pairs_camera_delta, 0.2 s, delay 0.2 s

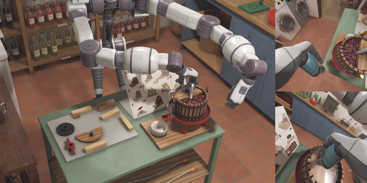R 279 -22 1983, -1 77 64, 90 -27 34, 12, tips 21 37 153, 30 71 155, 6 68 154. L 491 52 1895, -18 35 92, 30 -87 39, 3, tips 21 -41 153, 24 -76 155, 9 -54 93. Base. Camera 1449, 3 -78 -62

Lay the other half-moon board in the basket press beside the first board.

R: position x=-53 y=-31 z=-31 rotation rx=-0.1 ry=+0.0 rz=-0.1 grip=+29 thumb thumb_x=+0 thumb_y=-12 thumb_z=+0 index index_x=+0 index_y=+17 index_z=-1 middle middle_x=+0 middle_y=+20 middle_z=+1 | L: position x=+0 y=-1 z=+0 grip=+1 thumb thumb_x=+0 thumb_y=+0 thumb_z=+0 index index_x=+0 index_y=+0 index_z=+0 middle middle_x=+0 middle_y=-1 middle_z=-1 | base forward=+0 left=+0 turn_left=+0.0
